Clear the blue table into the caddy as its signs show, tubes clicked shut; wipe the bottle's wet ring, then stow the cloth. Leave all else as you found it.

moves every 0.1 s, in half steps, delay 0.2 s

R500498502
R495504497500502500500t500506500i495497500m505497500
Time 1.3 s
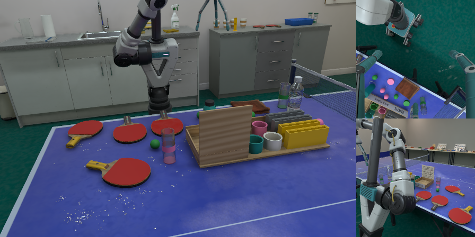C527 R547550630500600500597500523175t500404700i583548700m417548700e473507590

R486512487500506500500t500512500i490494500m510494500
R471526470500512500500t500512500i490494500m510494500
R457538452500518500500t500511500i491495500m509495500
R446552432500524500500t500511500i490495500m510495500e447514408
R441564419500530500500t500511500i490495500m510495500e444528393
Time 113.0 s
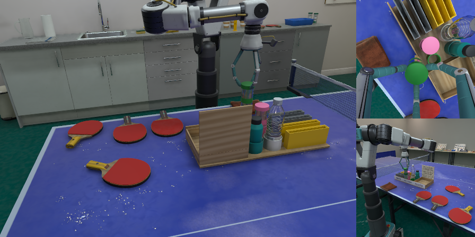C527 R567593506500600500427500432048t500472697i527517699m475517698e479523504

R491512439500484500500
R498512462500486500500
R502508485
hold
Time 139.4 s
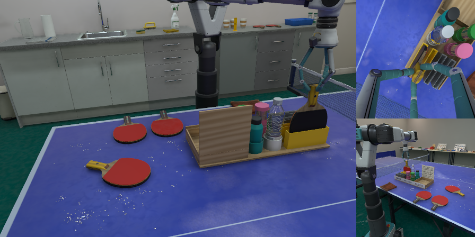C527 R617585468500600495481505598025t500489695i522507699m478507699e536503507

Rt500488502i504506500m496506500
Rt500489503i502505501m498505501
Rt500492503m501503501
Ri499501501
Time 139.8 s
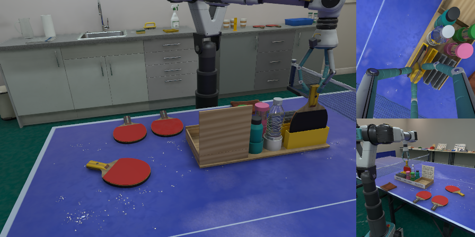C527 R617585468500600496481504598040t500479697i526512699m474512699e536503507

Rt500497501
Rm501500500
R501490507
R499476513
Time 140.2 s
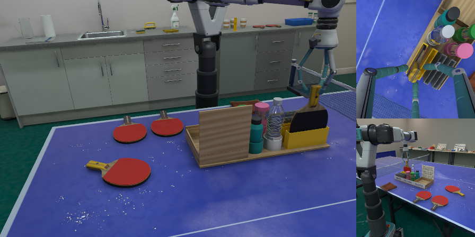C527 R617585468500600496481504598044t500472700i525514700m475514699e536503507

R491462520t500498500i501502500m498501500
R481456521
R457462519500498500500t500498500
R430474513i501500500
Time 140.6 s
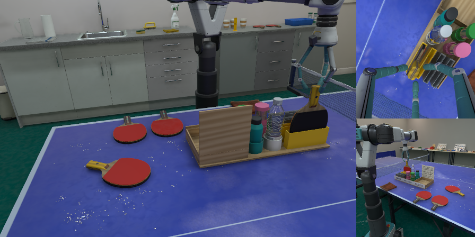C527 R617583469500600495481504598044t500472700i525514700m475514699e535502507

R400488505502498501500
R375504501
R362516495
R358522495502498501500
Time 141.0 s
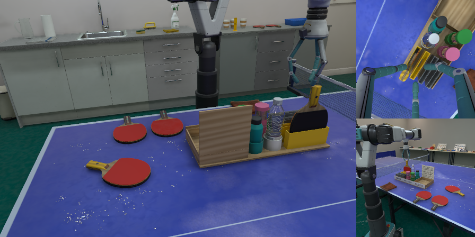C527 R605578471500600495480505598048t500470700i526515700m473515700e517498501

R358526495e369504492
R359528493502498501500
R359530493
R359532493
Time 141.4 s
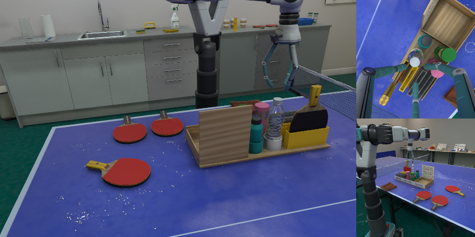C527 R585582470500600496479504598048t500470700i526515700m473515700e500499499

R359530493502500501500
R359530493
R359530493502500501500
R360532492
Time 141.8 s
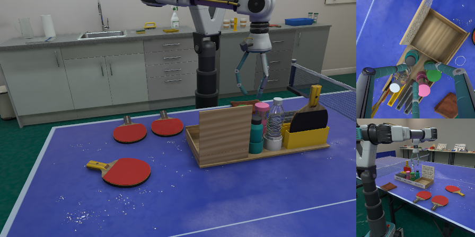C527 R558588468500600496479504598048t500470700i526515700m473515700e473501502

R360534492
R361534490502500501500
R362534488
R361536485
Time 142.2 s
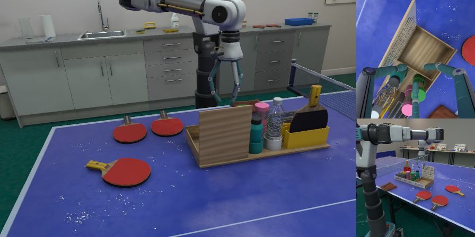C527 R538593466500600497479503598048t500470700i526515700m473515700e459503507

R362536484
R361538481
R362536479500500500500
R363536478
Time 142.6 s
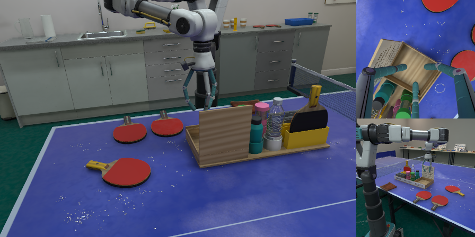C527 R515599463500600498479502598048t500470700i526515700m473515700e444504515

R363536478
R363538478
R363538478502500501500
R363538478
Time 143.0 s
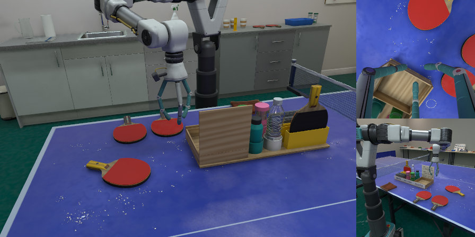C527 R492606459500600498479502598048t500470700i526515700m473515700e434505523

R363538478
R362538479
R362538479
R361538481
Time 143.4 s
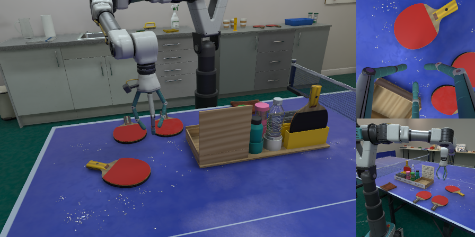C527 R467613455500600499478501598048t500470700i526515700m473515700e428506530

R363538482500502500500
R362538484
R364540485e516524484
R366542486
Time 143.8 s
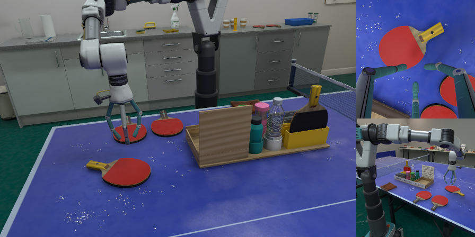C527 R444620451501600500479500598048t500470700i526515700m473515700e427508531

R374542486
R387542489
R415544495
R445540499499500502500
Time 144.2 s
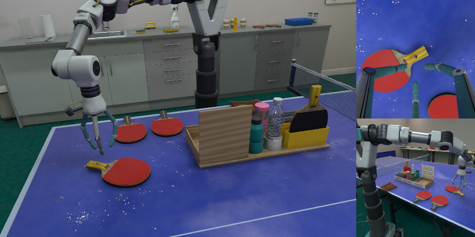C527 R422628448501600500480500598048t500470700i526515700m473515700e430514528

R474530501
R491516504
hold
hold
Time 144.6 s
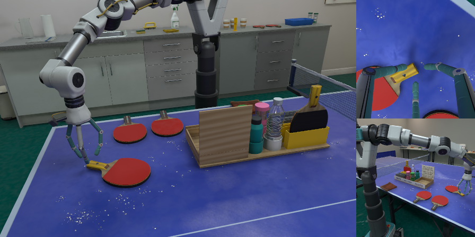C527 R412634447501600500479500598048t500470700i526515700m473515700e434520526

hold
hold
hold
R505494507
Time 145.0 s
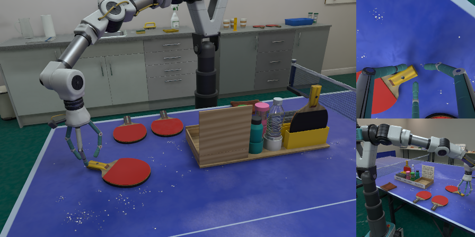C527 R412636447500600500479500598048t500470700i526515700m473515700e435521525

R507492508
hold
hold
hold
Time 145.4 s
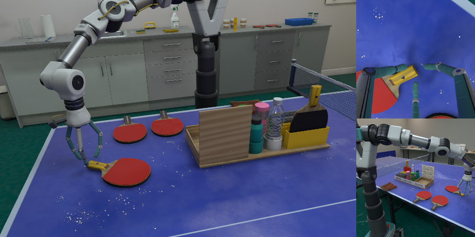C527 R412636447500600500479500598048t500470700i526515700m473515700e434521526

R507508504500502500500
R508520502500504500500
R510530503
R507528504t500503500i497498500m502499500
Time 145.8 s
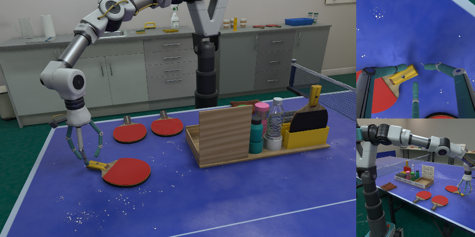C527 R412636447500600500480500598048t500470700i526515700m473515700e435521526

R503518506t500509500i492496500m507496500
R502508508t500503500i498499500m502499500
Rt500505498i493496498m507496498
Rt500506498i492495497m509494497
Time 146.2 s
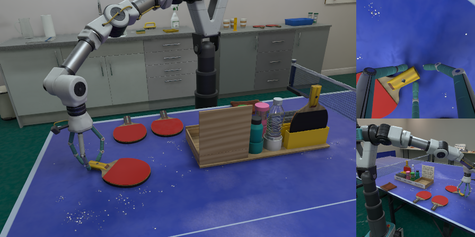C527 R413641447500600500481500598042t500473700i523513700m476514700e438526524

Rt500507498
hold
hold
R505480507m507493498
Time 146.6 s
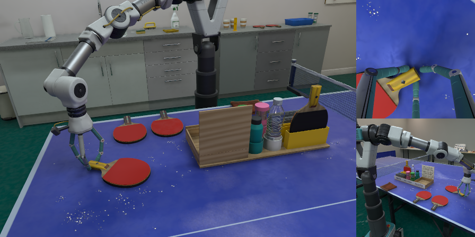C527 R413642447500600500481500598031t500476699i514508697m479513699e439527524

R505462507
R509434505
R511410504
R523388499
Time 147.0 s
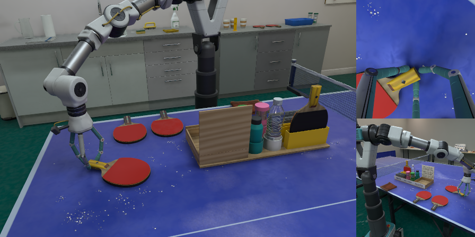C527 R413639447500600500481500598029t500476699i513507697m479513699e436523525

R534376496
R546370492
R555372488
R567378483
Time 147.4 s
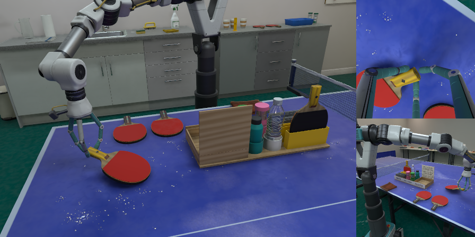C527 R417622445500600500481500598029t500476699i513507697m479514699e429510529

R578386480
R590396475m506492498
R599406471
R610420468
